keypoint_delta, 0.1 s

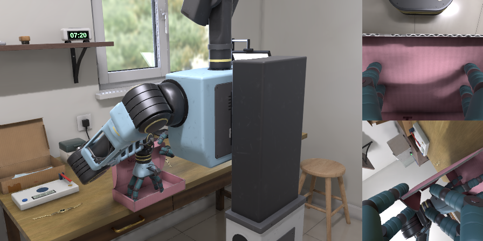R -96 433 1267, -88 18 -43, 36 85 -38, 28, tips 19 -26 130, 19 17 129, -19 11 126, -19 -19 129. L -152 571 1133, 0 100 0, -73 0 -68, 112, tips 19 66 131, 19 -66 132, -19 -66 131, -19 66 131. Base. Camera 584, -1 25 97, 100 3 0

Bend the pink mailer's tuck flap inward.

R536500535496488506505510496t499494501i500508502m500513504r500487502 L500509500507499506491500491t500497501i500505501m500503501r500496502 B500500500
